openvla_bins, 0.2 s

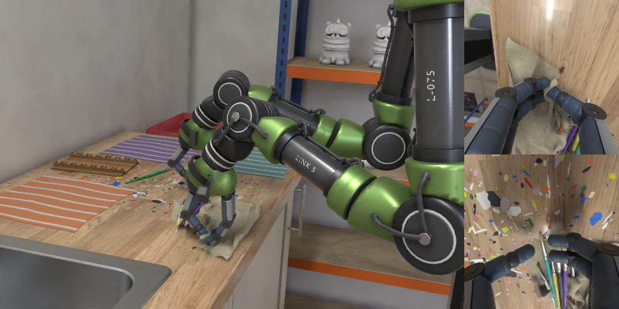R -80 70 1222, -5 96 27, 97 11 -22, 16, tips 0 -17 129, 12 16 131, -12 16 131. L -36 148 977, 0 94 33, -97 -9 23, 0, tips 0 14 143, 12 3 144, -12 4 145. Base. Camera 1330, 5 -96 -27

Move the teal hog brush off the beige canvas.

128 133 128 126 128 126 34 128 128 128 128 128 128 128 128 128 128 128 128 128 128 128 1 128 128 128 128 128 128 128 128 128 128 128 128
